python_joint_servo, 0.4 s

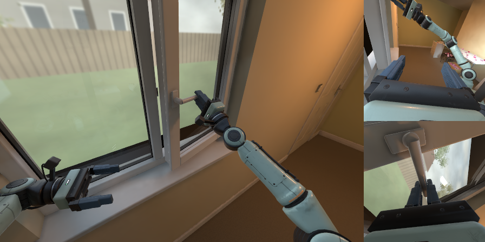R joints 8 41 70 67 1 -6 37, 572 77 1448, 68 64 36, -21 -30 93, 17. L joints -5 -20 -42 106 57 97 74, 245 284 1275, 42 -90 -7, -91 -42 1, 94. Torso joints 333. Camera 43 20 1643, 84 20 -51, 23 -97 0
right.servo_j([0.140, 0.713, 1.225, 1.172, 0.012, -0.105, 0.651])
right.gripper.move(0.017)
left.servo_j([-0.087, -0.348, -0.729, 1.855, 0.987, 1.692, 1.283])
left.gripper.move(0.094)
torso.move(0.333)

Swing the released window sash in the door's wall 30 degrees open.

right.servo_j([0.483, 0.841, 1.671, 1.197, -0.056, 0.278, 0.593])
right.gripper.move(0.001)
left.servo_j([-0.085, -0.353, -0.723, 1.858, 0.986, 1.687, 1.286])
